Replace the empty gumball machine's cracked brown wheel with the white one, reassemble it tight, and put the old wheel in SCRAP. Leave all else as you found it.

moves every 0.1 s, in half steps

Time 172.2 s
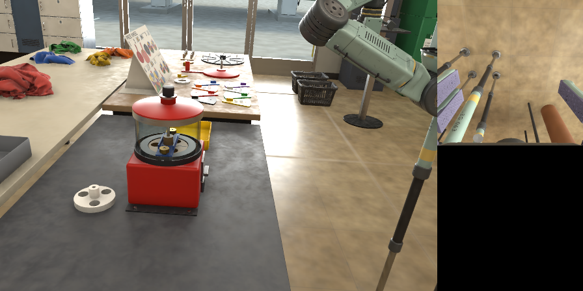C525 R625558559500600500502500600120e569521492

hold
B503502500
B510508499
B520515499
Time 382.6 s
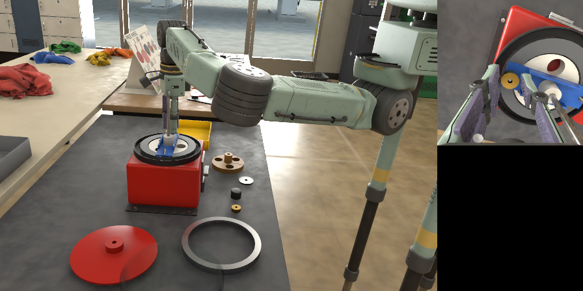C525 R474595487500600500538500408029e514546406

R500502500500392500500e506484496
R500504500500398500487
R500502500500436500500
R500500500502482501500
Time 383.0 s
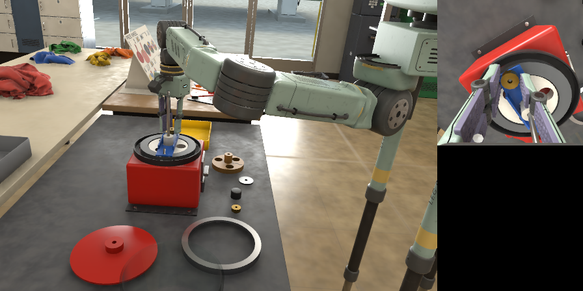C525 R474595486500600499586500449024e514543406

R500500500502540501500e501502496
R500500500500582500500
R500500500500604500500
R500500500500608500490e495518502
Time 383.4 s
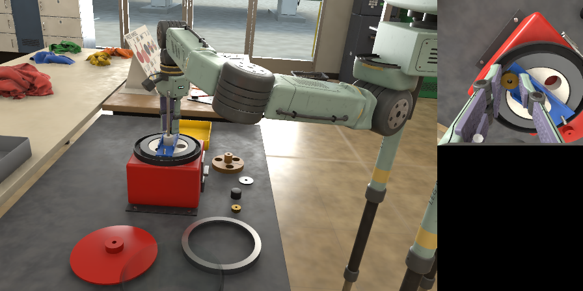C525 R474595486500600500562500422023e514546406

R500500500500608500500
R500500500500608500500e497510501
R500500500500606500500
R502500501500608500500e496512505
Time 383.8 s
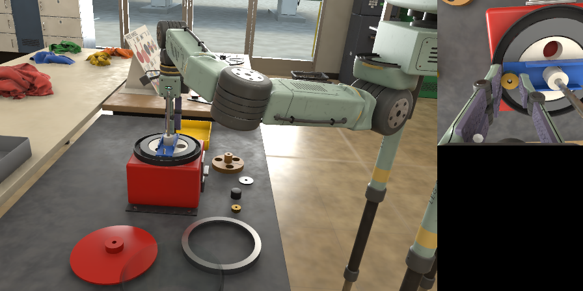C525 R474595486500600500481500402023e513549406

R502498501500608500500
R502498501500600500500e499504502
R502498501500564500500
R502498501500516500510
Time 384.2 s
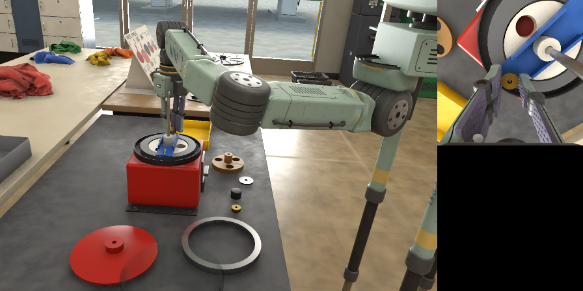C525 R474595487500600500426500433023e513550407

R502498501500462500506
R502496501500418500500
R500498500500396500500e503484497
R498498499500392500500
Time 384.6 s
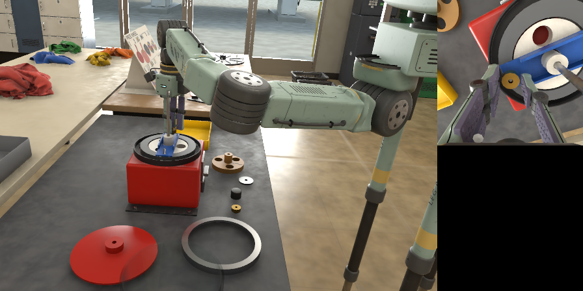C525 R474595487500600500455500411029e513549406

R501498498500394500500
R501502498500392500500e503486499
R500502500500394500500
R500500500500394500500e504478500
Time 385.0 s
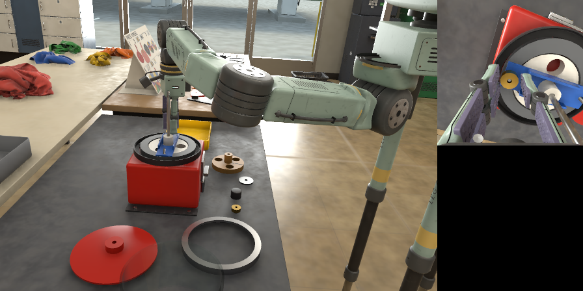C525 R474595486499600500538500408029e514546406

R500502500501392498500
R500502500501398498487
R499502502500438500500e502490501
R500500500500482500500
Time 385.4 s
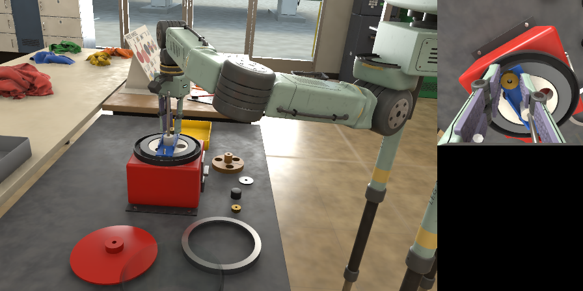C525 R474595487500600500586500450024e514544406

R500500500500540500500
R500500500500582500500e499512497
R500500500500604500500
R500500500500608500490e498512499
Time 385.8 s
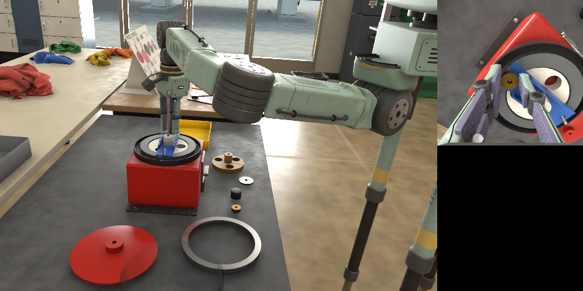C525 R474595487500600500554500416023e514545406

R500498500500606500500
R500498500500608500500
R500498500500608500500e498512499
R500498500500606500500
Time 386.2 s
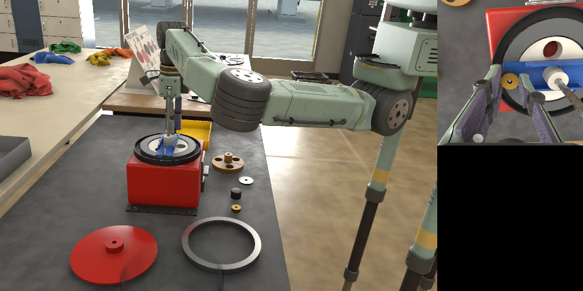C525 R474595486500600500490500400023e513549406

R500498500500606500500
R500498500500600500500e497512503
R500498500500566500500
R502498501500518500510
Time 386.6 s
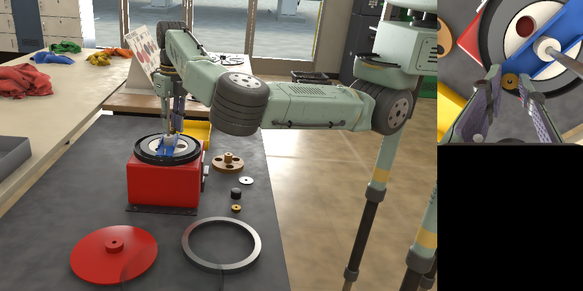C525 R474595486500600500426500433023e513551407

R502498501500460500506e503490497
R500496500500418500500
R498498499500396500500
R500498500500394500500e503486499
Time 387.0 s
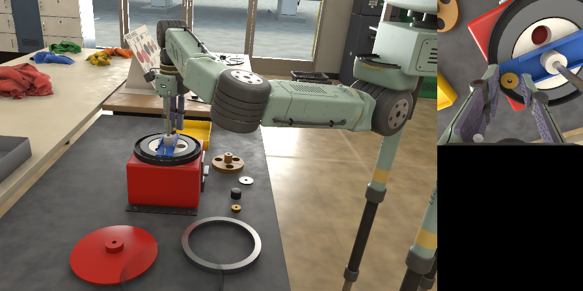C525 R474595487500600500464500407029e513549407

R502500501500394500500
R500500500500394500500e503484499
R500502500500394500500
R498500499500394500500e506480496
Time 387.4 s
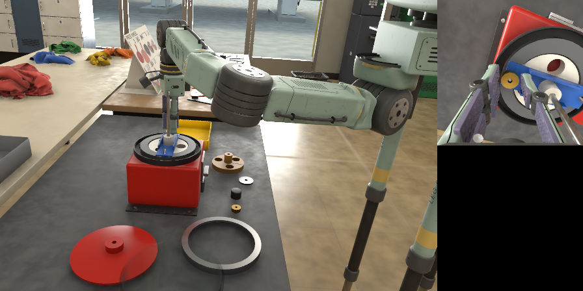C525 R474595487500600500539500408029e513546406

R500502500500394500500
R501502498500402500500e505482498
R500502500500436500500
hold
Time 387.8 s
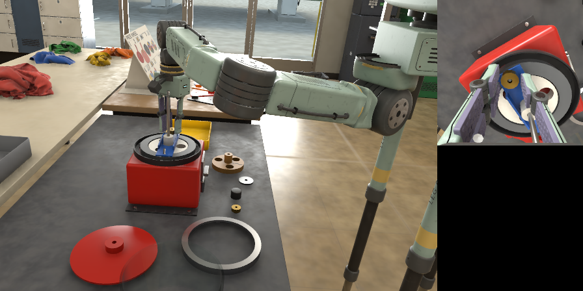C525 R474595486500600500587500450029e514543406

hold
hold
R500500500500502500487
R500500500500508500500
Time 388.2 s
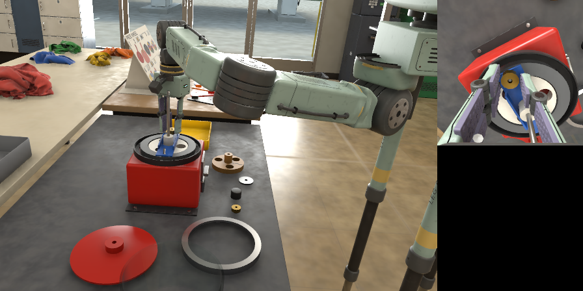C525 R474595486500600500587500451024e514543406

R500500500500544500500
R500500500500582500500e499512497
R500500500500602500500
R502500501500606500500e499514497
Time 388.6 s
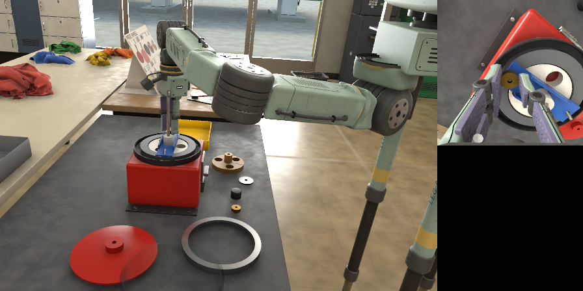C525 R474595486500600500555500416023e514545406

R502500501500608500490
R502500501500608500500e498512499
R502500501500608500500
R502500501500606500500
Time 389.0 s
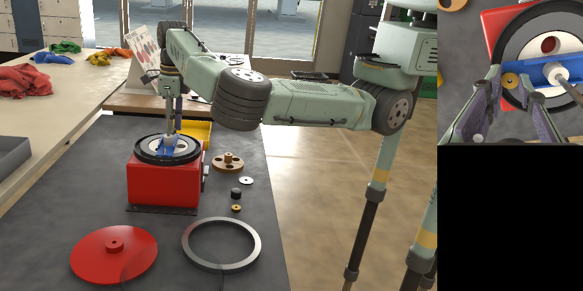C525 R474595487499600500472500404023e513548406

R502500501500606500500e497514501
R502500501500600500500
R502500501500566500500
R502498501498518499510
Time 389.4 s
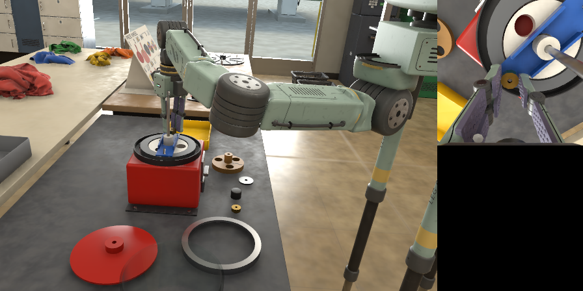C525 R474595487499600500425500434022e513551407

R503498499498462499506e503486499
R503496499500418500500
R500496500500396500500e503486497
R497498501500394500500
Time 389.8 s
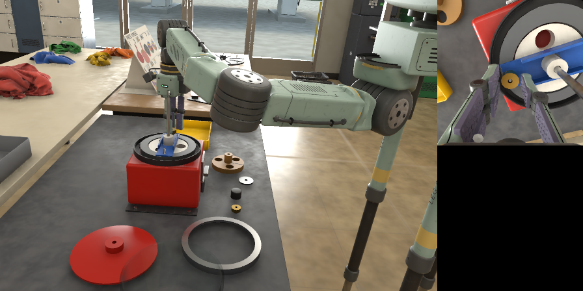C525 R474595487500600500464500407029e513549407

R500500500500394500500e503486499
R500502500500394500500
R500500500500394500500e506480496
R500500500502392501500
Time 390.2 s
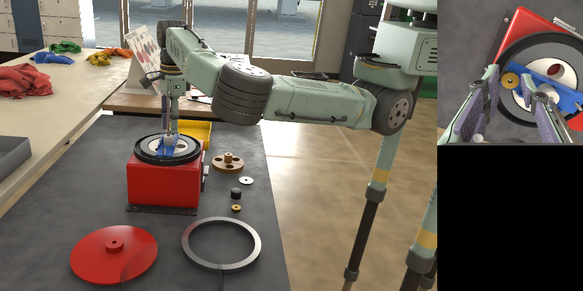C525 R474595487500600500546500411029e514546407

R500500500500394500500e506482496
R500504500500400500487
R500502500500436500500
R500500500500482500500
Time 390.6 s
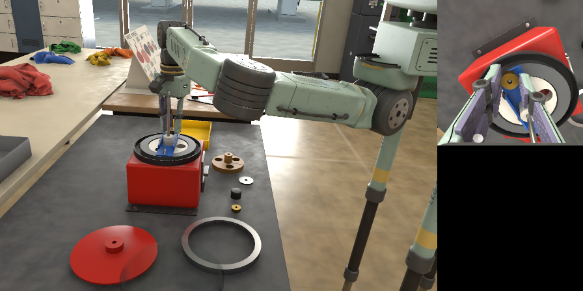C525 R474595487500600500587500450024e514544406

R500500500500540500500e501502498
R500500500500582500500
R500500500500604500500e496518500
R500500500500606500490
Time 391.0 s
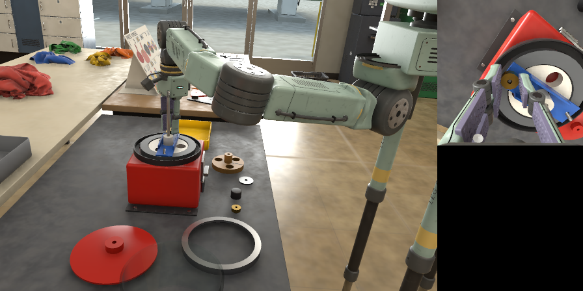C525 R474595487500600500547500412023e514546406

R500500500500608500500e497512501
R500500500500608500500
R500498500500608500500e497512503
R500498500500606500500
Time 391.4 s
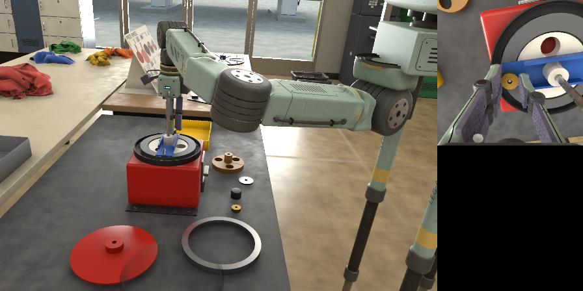C525 R474595486500600500472500404023e513549406

R500498500500606500500e497510503
R500498500500600500500
R500498500500564500500
R500498500500516500510
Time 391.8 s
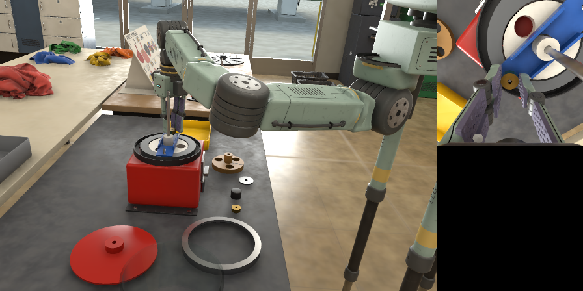C525 R474595486500600500426500433023e513552407

R502498501500460500506e503486499
R502496501500418500500
R500496500500398500500e502484501
R498498499500392500500
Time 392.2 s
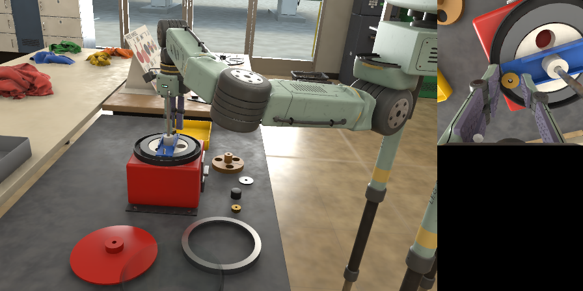C525 R474595487500600500464500407029e513549406

R500500500500394500500e502486501
R500502500500392500500
R500502500500394500500e505480498
R500500500500392500500
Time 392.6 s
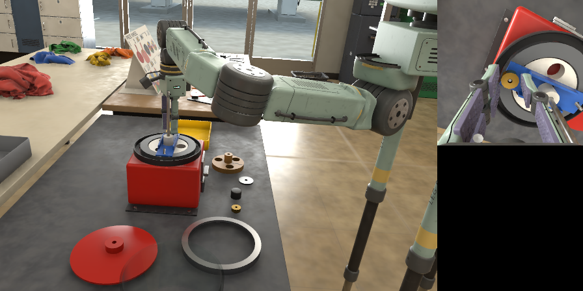C525 R474595487500600500547500412029e514546406

R500500500500392500500
R500502500500400500487e503488499
R500502500500438500500
R500500500500484500500
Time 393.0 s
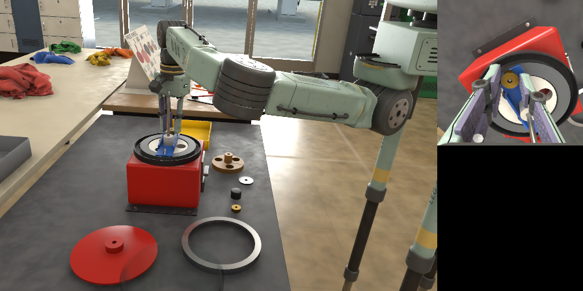C525 R474595487500600500587500450023e514543406

R500502500500540500500e501504496
R500502500500582500500
R500502500500604500500e496520500
R500502500500610500500e496520500
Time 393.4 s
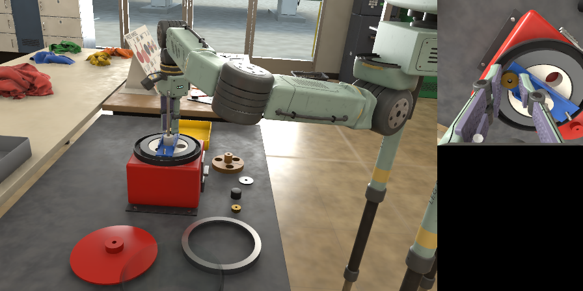C525 R474595487500600500547500412023e514546406

R500500500500610500490
R500500500500608500500e497514501
R500500500500606500500
R500500500500606500500e497512503
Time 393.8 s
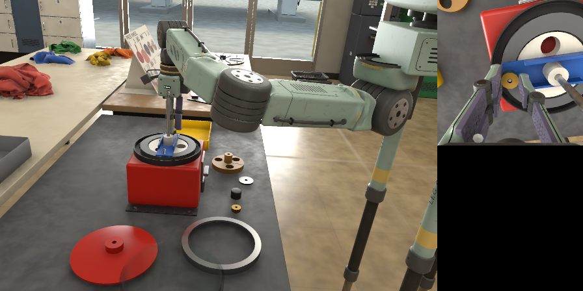C525 R474595486499600500472500404022e513549406

R500500500500606500500e497510503
R500500500500602500500
R500500500500564500500
R500500500500516500510
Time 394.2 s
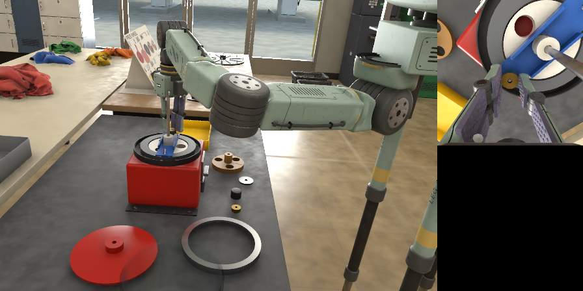C525 R474595486500600500425500434022e513551406

R500500500500460500506e503486499
R500498500500418500500
R500496500500398500500
R500498500500394500500e502486501
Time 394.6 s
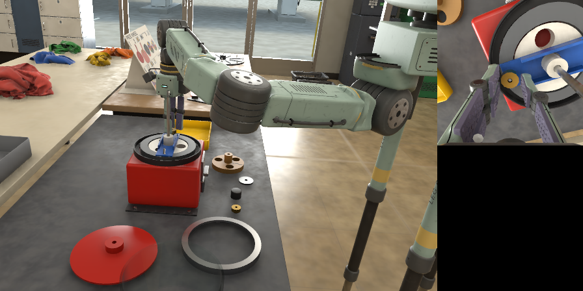C525 R474595487500600500463500407029e513550406

R500500500500392500500
R500500500500394500500e502484501
R500500500501392498500e502484501
R500500500500392500500
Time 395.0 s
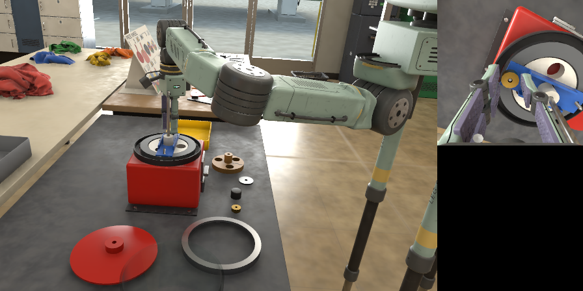C525 R474595487500600500538500407029e513546406

R500502500500392500500e505482498
R500504500500402500500
R500502500500434500500
hold
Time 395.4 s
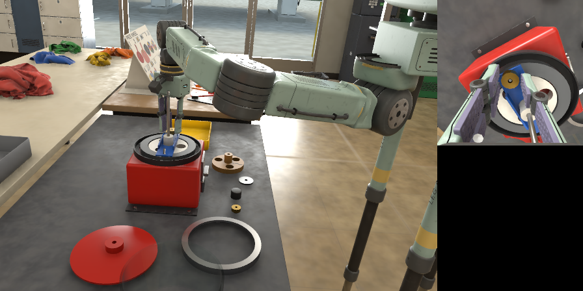C525 R474595487500600500587500451029e514544406

R500500500500496500500
hold
R500500500500500500487
hold
R500500500500510500500
